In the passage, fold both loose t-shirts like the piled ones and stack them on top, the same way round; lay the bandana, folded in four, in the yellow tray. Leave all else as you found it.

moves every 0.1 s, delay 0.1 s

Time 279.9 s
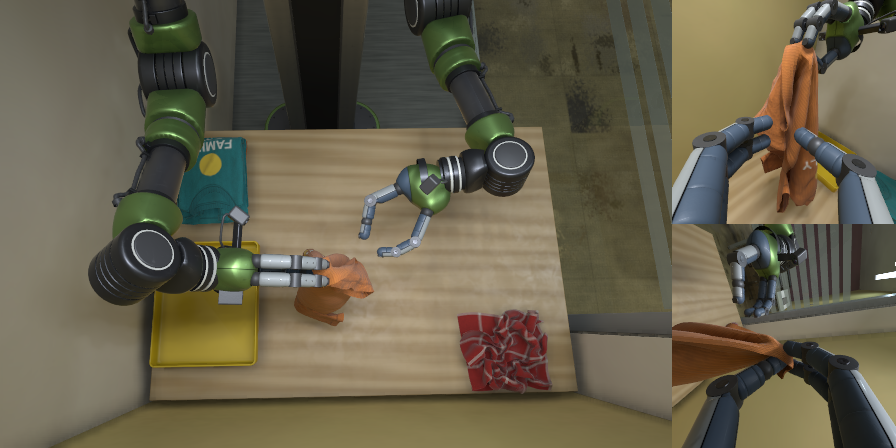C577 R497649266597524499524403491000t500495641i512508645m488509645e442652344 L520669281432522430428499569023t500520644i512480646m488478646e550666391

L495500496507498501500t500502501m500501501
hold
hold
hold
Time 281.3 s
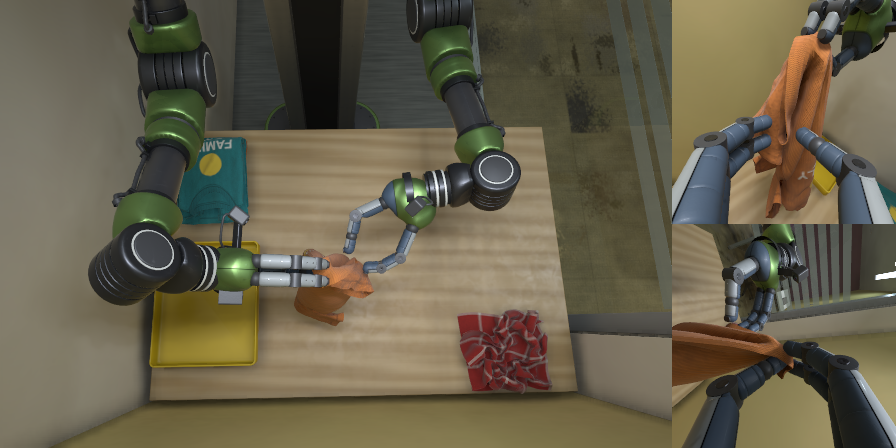C577 R497649266597524499524403491000t500495641i512508645m488509645e442652344 L514671275433528431426491567026t500522645i512479647m488479647e550666387

L493502494
R500500502 L495502496
hold
L499501500
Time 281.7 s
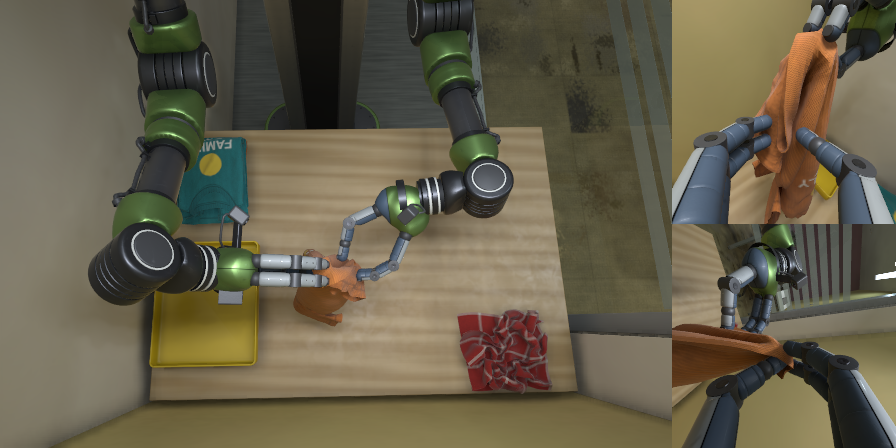C577 R497649266597524499524403491000t500495641i512508645m488509645e442652344 L511671272433528431426491567026t500522645i512479647m488479647e550666385

hold
hold
hold
hold
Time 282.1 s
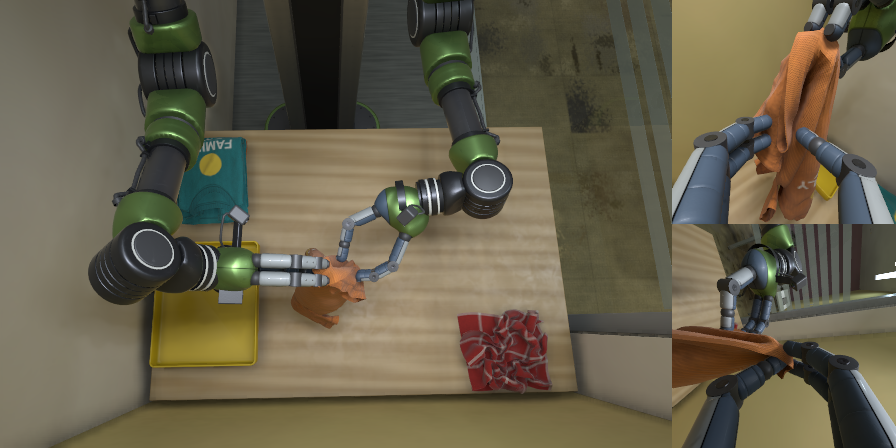C577 R497649266597524499524403491000t500495641i512508645m488509645e442652344 L511671272434528431426491567026t500522645i512479647m488479647e550666384

hold
hold
hold
hold
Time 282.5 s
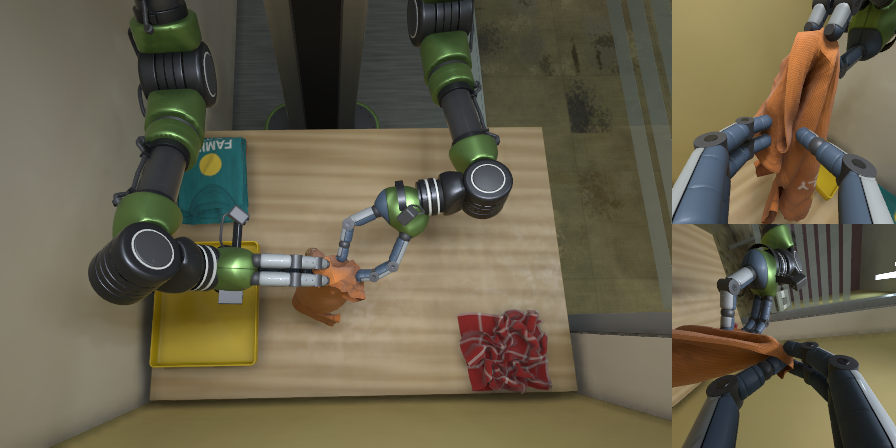C577 R497649266597524499524403491000t500495641i512508645m488509645e442652344 L511671272434528431426491567026t500522645i512479647m488479647e550666384

hold
Lt500499500i500502500m500501500
Lt500492497i500507498m500506498
Lt500485494i500512496m500511496
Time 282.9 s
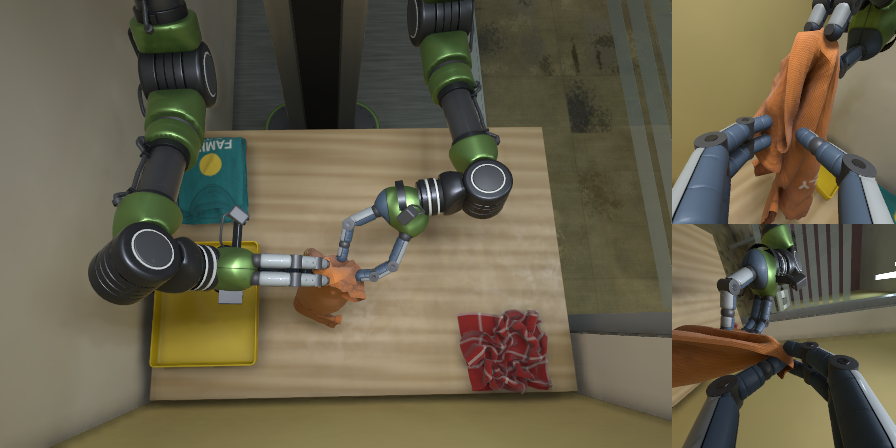C577 R497649266597524499524403491000t500495641i512508645m488509645e442652344 L511671272434528431426491567024t500521645i512480647m488480647e550666384

Lt500483493i500513495m500513495
Lt500485494i500513496m500513496
Lt500489496i500510497m500510497
Lt500491497i500510497m500509498
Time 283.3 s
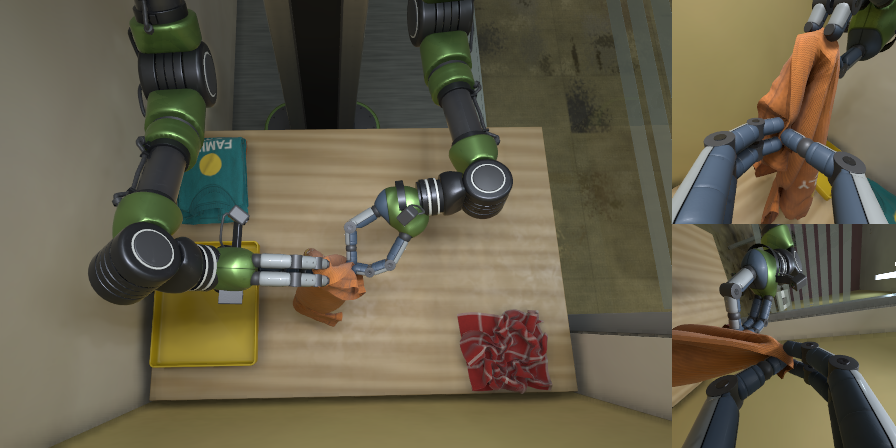C577 R497649266597524499524403491000t500495641i512508645m488509645e442652344 L511671272434528431426491567000t500505639i512492643m488492642e550666384

Lt500490496i500510496m500509497
Li500511496m500510497
Lt500489495i500512495m500510496
hold
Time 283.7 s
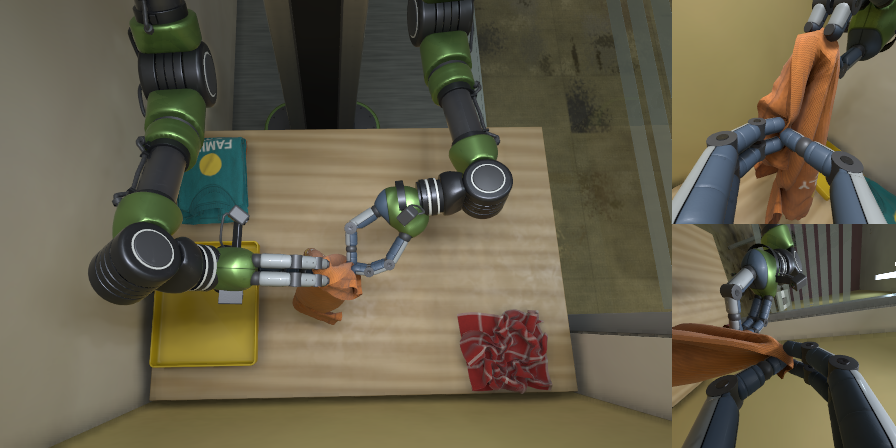C577 R497649266597524499524403491000t500495641i512508645m488509645e442652344 L511671272434528431426491567000t500505640i512492644m488494643e550666384

Lt500488494m500510496
Li500512495
hold
Lt500488494m500510495
Li500513495
hold
Lm500511495
Lt500487493i500513494
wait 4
L502499503
L504497505
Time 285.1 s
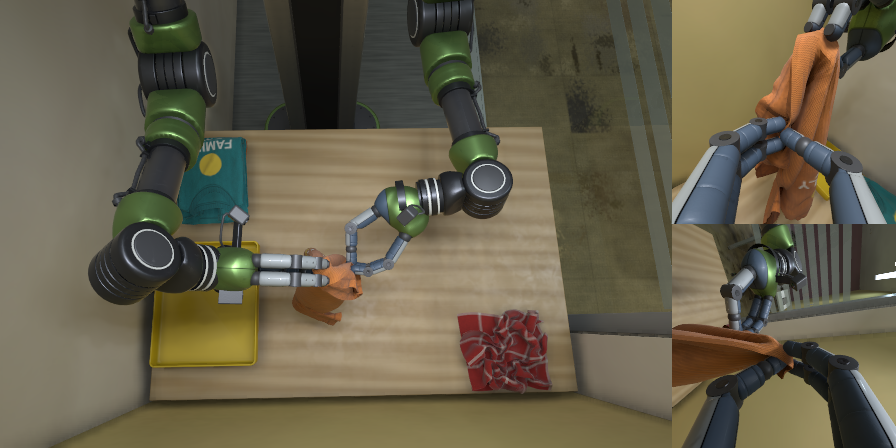C577 R497649266597524499524403491000t500495641i512508645m488509645e442652344 L511671272434528431426491567000t500505641i512493645m488494644e550666384

L507494507
L509491509
L511488511
L511486512
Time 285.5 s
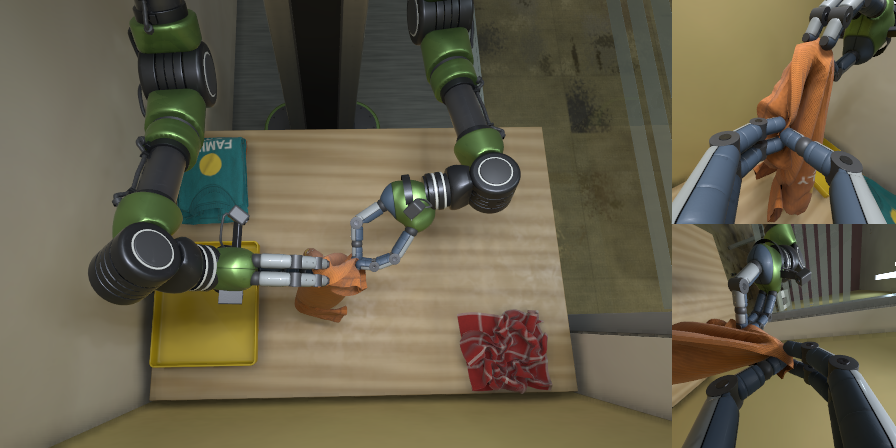C577 R497649266597524499524403491000t500495641i512508645m488509645e442652344 L514668275434528431426491567000t500505641i512493645m488494644e550666386

L511484512
L510483512
L508483510
L507484509
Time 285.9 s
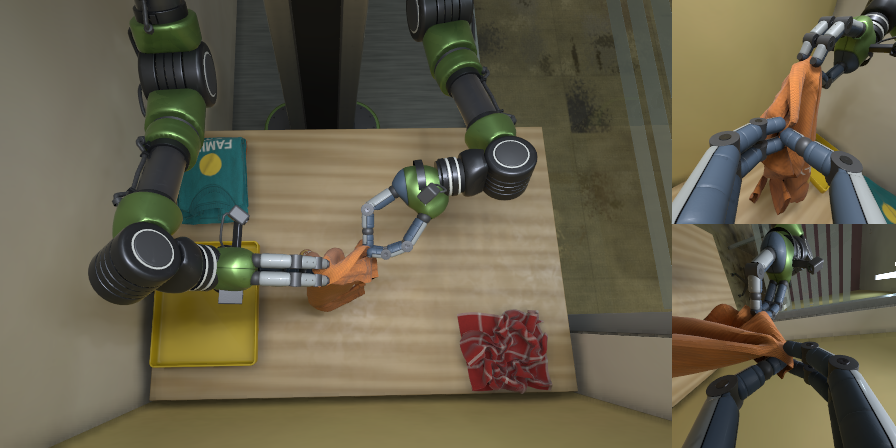C577 R497649266597524499524403491000t500495641i512508645m488509645e442652344 L518663278434528431426492567000t500505641i512493645m488494644e550666388

L505487507
L503491505
L501495503
hold
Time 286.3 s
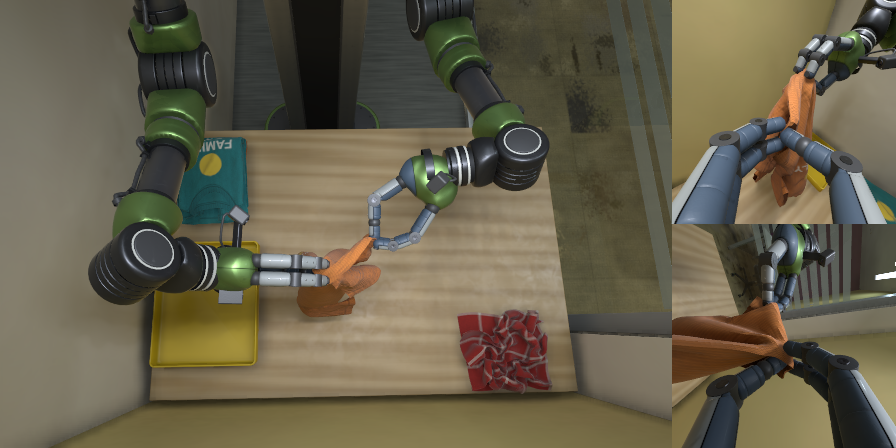C577 R497649266597524499524403491000t500495641i512508645m488509645e442652344 L520658280434528431426491567000t500505641i512493645m488494644e550666389

hold
hold
hold
hold
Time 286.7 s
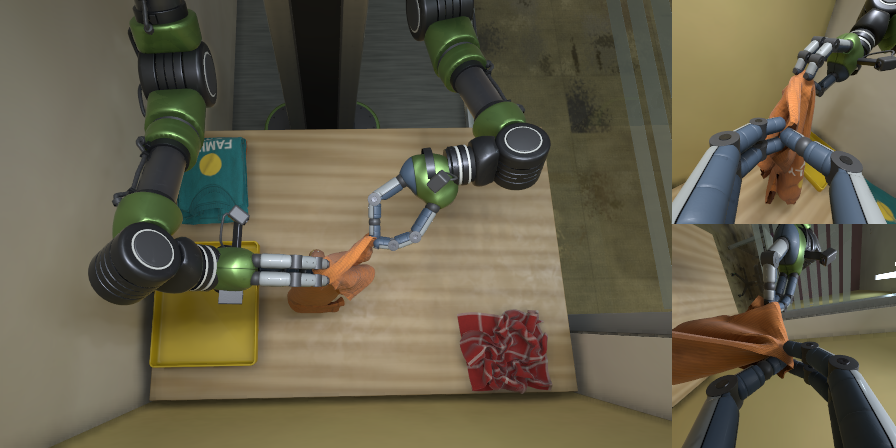C577 R497649266597524499524403491000t500495641i512508645m488509645e442652344 L520658280434528431426491567000t500505641i512493645m488494644e550666389

hold
hold
hold
hold
